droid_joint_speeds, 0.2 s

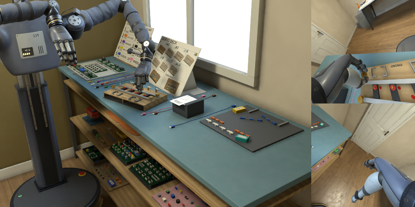R joints 113 8 -86 108 78 -96 99, 434 73 1168, 0 0 -100, 100 0 0, 96, tips 15 -12 123, 21 106 124, 4 106 125, -13 107 122, -28 104 102. L joints 44 111 -83 111 -37 37 92, 296 466 908, 0 0 -100, -63 78 0, 12, tips 15 -32 124, 24 -57 125, 6 -62 126, -10 -43 56, -22 -42 50. Torso joints 727. Base. Camera 1796 -326 1544, -79 46 -40, 52 85 -5

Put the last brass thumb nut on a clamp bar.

[0.00, 0.00, 0.00, 0.00, 0.00, 0.00, 0.00, 0.00, 0.000, 0.000, 0.000, 0.000, 0.000, 0.000, 0.000, 0.000, 0.000, 0.000, 0.000, 0.000, 0.000, 0.000, 0.000, 0.00, 0.00, 0.00, 0.00, 0.00, 0.00, 0.00, 1.00, -0.005, 0.002, -0.004, 0.000, 0.000, 0.000, -0.004, 0.003, -0.006, 0.000, 0.000, 0.000, 0.000, 0.000, 0.000, 0.000, -0.288, 0.000, 0.01]
